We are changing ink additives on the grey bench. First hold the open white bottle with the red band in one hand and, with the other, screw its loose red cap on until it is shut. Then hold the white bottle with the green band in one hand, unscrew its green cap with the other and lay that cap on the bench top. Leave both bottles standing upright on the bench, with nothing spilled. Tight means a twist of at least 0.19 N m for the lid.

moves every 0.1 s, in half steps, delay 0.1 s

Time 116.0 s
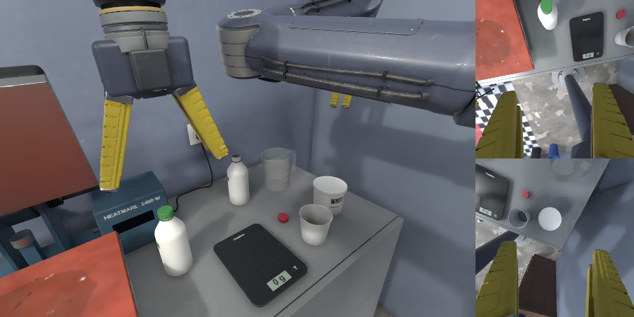C526 R573541410500600500563500578110e502500365 L472535314500600500588500547110e420472246

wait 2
R498500499
R497500497
R495500496501498498500e495512496
R495500493e494518495
R494500492500498497500e492522494
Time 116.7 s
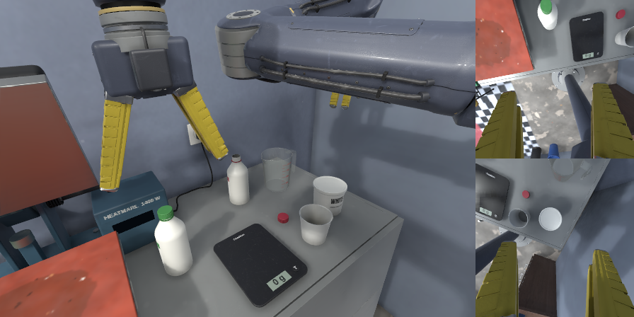C526 R572541410500600500562500578110e501500364 L472535314500600500588500547110e420472246

R491502489500498497500e491524492
R488502490500498497500e489528491
R486502488501496496500e489532488
R485502487503496497500e486536486
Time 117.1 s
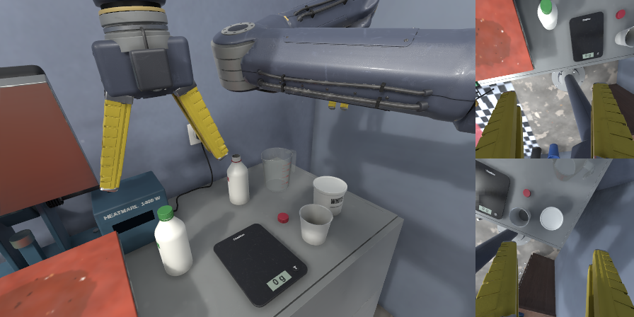C526 R570541408502600501561498579110e499506362 L472535314500600500588500547110e420472246

R480504483503496497500e486540483
R480504483503494497500e487544481
R477504483504492495500e487548478
R476506482504494495500e488550477
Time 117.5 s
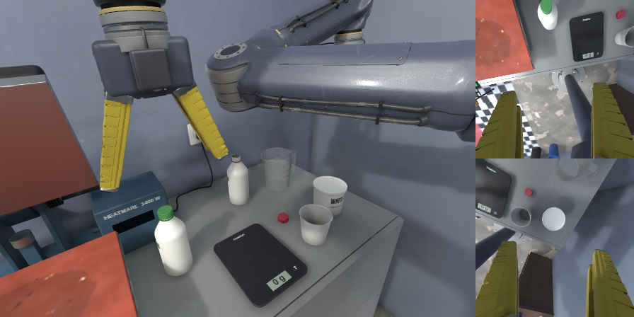C526 R566542405505600503558495581110e496514359 L472535314500600500588500547110e420472246

R476506482505494494500e488554477
R482506484505494491500e493558481
R492502491505496488500e500560487
R510496498506500484500e512564502
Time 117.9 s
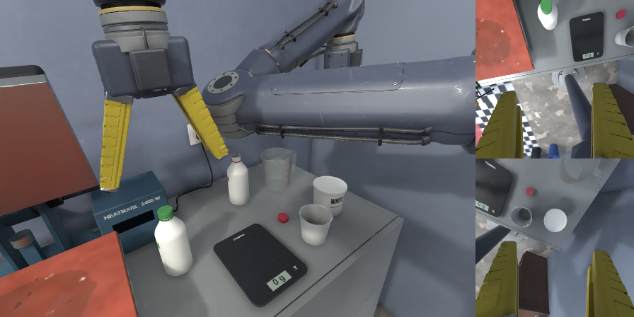C526 R562543401510599507554488583110e494526354 L472535314500600500588500547110e420472246

R533484504508506475500e526566519
R558472510507512467500e540568536
R573460512507516461500e552564550
R578452514508520460500e561560557
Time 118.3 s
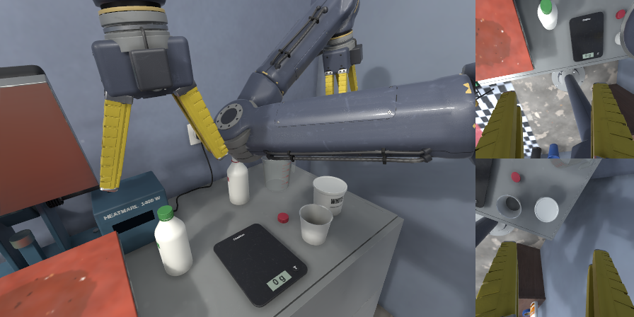C526 R568540402528595512554475581110e498540357 L472535314500600500588500547110e420472246

R575444511507520458500e567556557
R571438506506522456500e573556557
R564434502507522451500e579558552
R555430497509522450500e586560550
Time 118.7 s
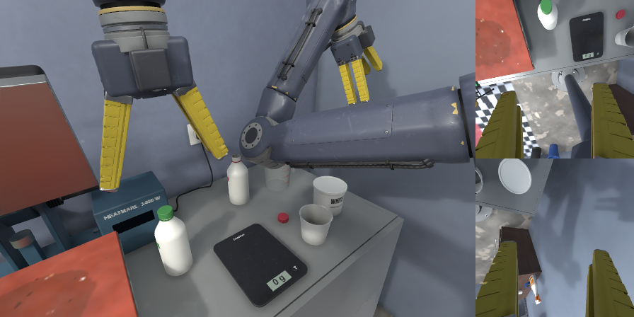C526 R583528404556582510554454571110e512551368 L472535314500600500588500547110e420472246

R545426494508522447500
R536424491508522444500
R523424488508522441500e604552541
R507424485509522440500e611548539
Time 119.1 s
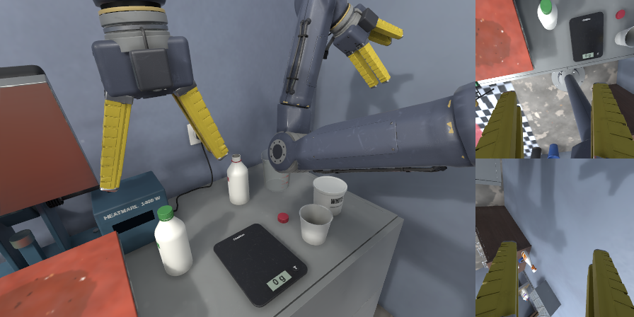C526 R592513402584555503542432560110e530563378 L472535314500600500588500547110e420472246

R494428482511522438500e616544536
R479434482510522435500e618538532
R466442481512522434500e621532527
R453452484511520431500e624524524
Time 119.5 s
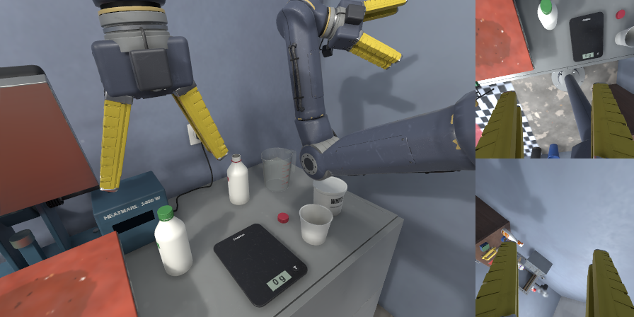C526 R591498399599514492516415549110e553572385 L472535314500600500588500547110e420472246

R442464482513520429500e628516519
R432480484513518429500e626508515
R425496483511518428500e626500512
R416512484509518424500e627492508
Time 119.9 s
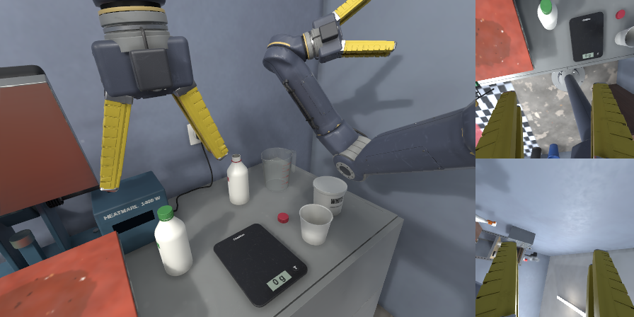C526 R579491395592467478478412542110e578576389 L472535314500600500588500547110e420472246

R403532481506530419500e628486504
R379554473502560418500e618480500
R356570462504594433500e588480499
R350580448520610462500e547480503
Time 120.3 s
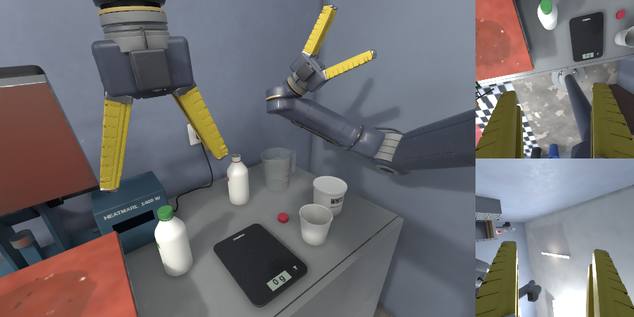C526 R559497391552425459444434550110e604573390 L472535314500600500588500547110e420472246

R368578436536600494500e509480511
R402570427550576516500e489476517
R426564427555554528500e479474519
R438564431560542535500e475472521
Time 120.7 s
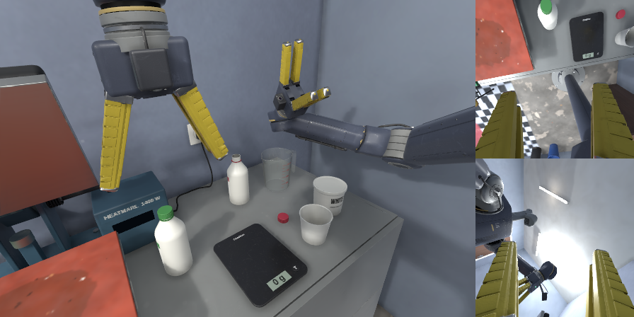C526 R532513378505433426477427564110e608570391 L472535314500600500588500547110e420472246

R444568439561534539500e472470521
R447572448562528542500e476466522
R457572455563520546500e479458524
R466570463565514547500e484450525
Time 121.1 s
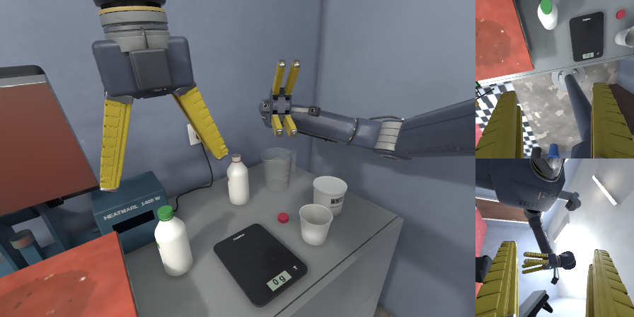C526 R520528365497469405513406531110e602565395 L472535314500600500588500547110e420472246

R476564472566506549500e491442526
R487562481565498550500e498436527
R496558492564490549500e502432525
R504556501561486546500e507434522
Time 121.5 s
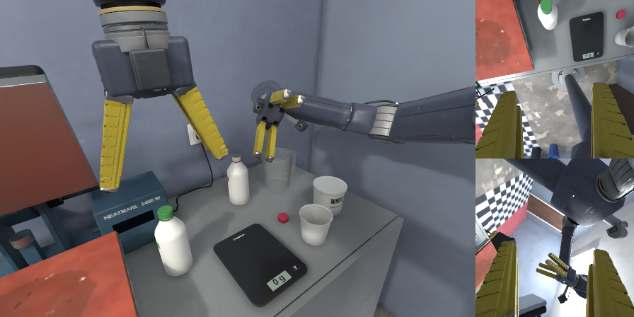C526 R515542359496512401547413487110e600554400 L472535314500600500588500547110e420472246

R508552512557482544500e511436518
R512550520556478542500e513440516
R512546529553474540500e514442512
R516542537551470536500e515446510
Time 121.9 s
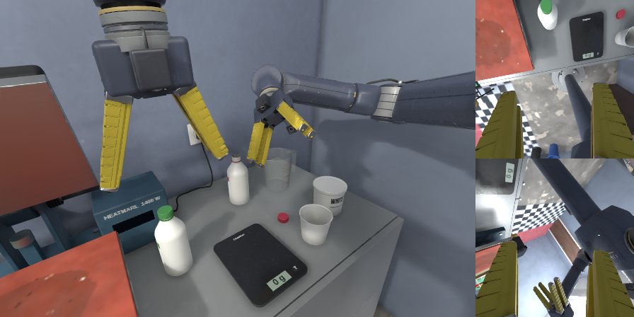C526 R517553361498550414574443465110e602542404 L472535314500600500588500547110e420472246

R518536541548468530500e516450509
R519532545545468528500e519452506
R518528547543468526500e520456504
R520522548540466524500e521460503
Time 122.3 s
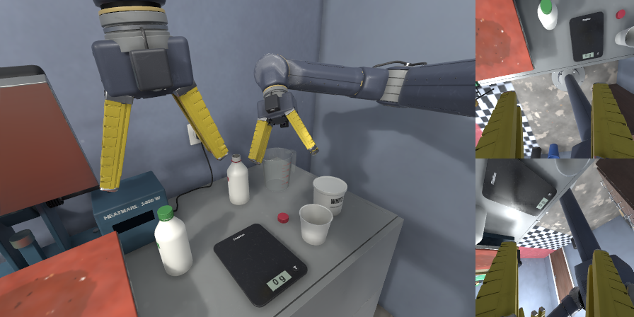C526 R520562369500576435592474470110e605531406 L472535314500600500588500547110e420472246

R520518548538466520500e520464501
R520514548535468514500e518466500
R518510547534468513500e518468500
R518506544529470512500e520472498
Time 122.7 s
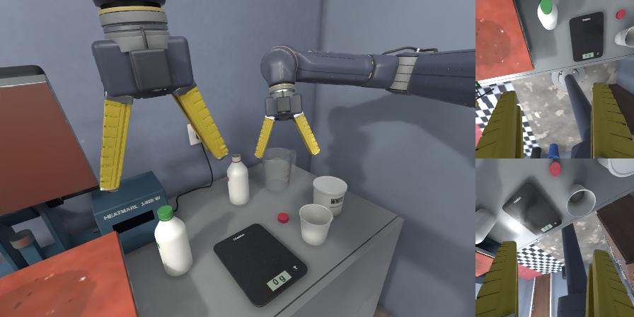C526 R524566379500591459599495489110e610523406 L472535314500600500588500547110e420472246

R518504541528470511500e518476497
R516504540526472506500e515478497
R516502537525476505500e515480497
R515500531520478504500
